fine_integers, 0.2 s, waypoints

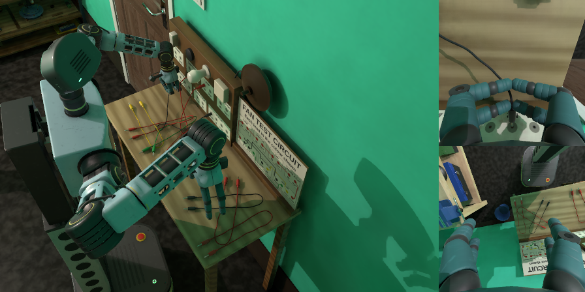R 315 -354 436, 0 0 -100, 0 100 0, 112, tips 19 -66 131, 19 66 131, -19 66 131, -19 -66 131. L 440 452 48, 4 0 -100, -18 98 0, 0, tips 19 6 109, 19 -6 109, -19 -9 109, -19 9 109. Base. Camera 103 -936 1382, 25 59 -77, 93 -37 2
31502,-35399,43643,-1,-31398,-13,11170,1857,-6585,13116,1857,6570,13121,-1857,6570,13121,-1857,-6570,13121,43991,45246,4832,-2788,30919,25,0,1857,598,10860,1857,-633,10851,-1857,-856,10853,-1857,884,10868,0,0,0

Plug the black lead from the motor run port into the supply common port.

31525,-35393,43637,0,-31394,-22,11170,1857,-6583,13116,1857,6567,13122,-1857,6567,13123,-1857,-6567,13123,45363,45592,4962,-2769,30898,43,0,1857,416,10749,1857,-362,10654,-1857,-469,10619,-1857,483,10616,-1,-1,0
